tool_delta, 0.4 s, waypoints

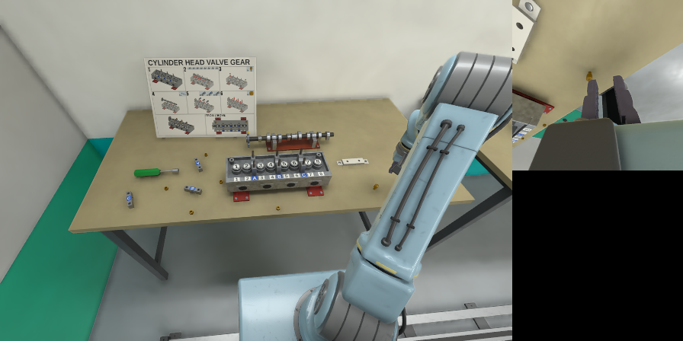R 474 581 492, 0 100 0, 90 0 -44, 21. Base. Camera 672, 0 76 64, 100 0 0

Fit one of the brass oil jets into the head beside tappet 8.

R537645521501500444500 B500500500
